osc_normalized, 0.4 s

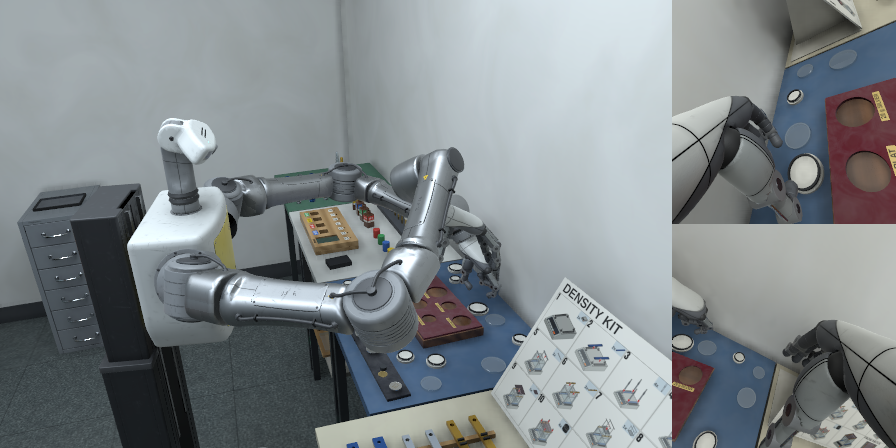R 647 -116 274, 0 0 -100, 100 0 0, 104, tips 9 -10 133, 25 112 135, 7 113 135, -11 113 131. L 759 103 54, 0 0 -100, -62 78 0, 29, tips 14 -19 122, 17 -82 123, 6 -47 81, -11 -44 71. Base. Camera 335 -1167 851, 4 91 -40, 100 -7 -6

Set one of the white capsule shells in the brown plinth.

[0.000, 0.000, 0.000, 0.000, 0.000, 0.000, -1.00, 0.000, 0.000, 0.000, 0.000, 0.000, 0.000, 0.000, 0.000, 0.000, 0.000, 0.000, 0.000, -0.010, -0.014, -0.183, 0.000, 0.000, 0.000, 0.43, 0.000, 0.000, 0.000, 0.000, 0.000, 0.000, 0.000, 0.000, 0.000, 0.000, 0.000, 0.000, 0.000, 0.000, 0.000]
